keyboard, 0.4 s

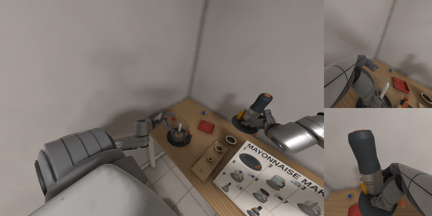R 439 429 392, -26 69 68, 93 -2 38, 37, tips 14 23 134, 26 76 135, 6 77 136, -11 47 60. L 74 556 497, 82 57 4, -3 11 -99, 104, tips 9 10 133, 26 -113 135, 6 -113 135, -11 -44 75. Base. Camera 725, 0 65 76, 100 0 0

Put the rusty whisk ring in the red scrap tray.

R> x15 L> d5 r2 w1 i1 e2 j6 x23 thumb 2 -16 1 index 0 14 1 middle 0 13 1
